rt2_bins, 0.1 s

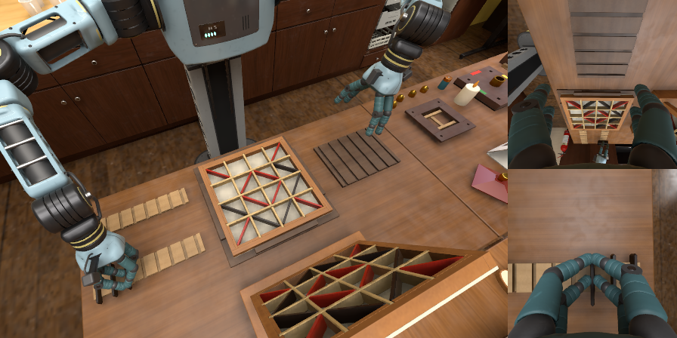R 550 -446 37, 39 0 -92, -1 -100 0, 0, tips 19 -5 130, 19 5 130, -19 8 131, -19 -8 131. L 449 231 172, 0 -30 -95, 100 0 0, 112, tips 19 66 131, 19 -66 131, -19 -66 131, -19 66 131. Base. Camera 767 -214 622, -51 22 -83, 42 91 -1

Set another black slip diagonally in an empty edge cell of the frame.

0 126 134 137 128 128 124 255 128 123 131 128 135 134 128 135 134 128 121 134 128 128 128 128 128 128 0 128 128 128 128 128 128 128 128 128 128 128 128 128 128 128
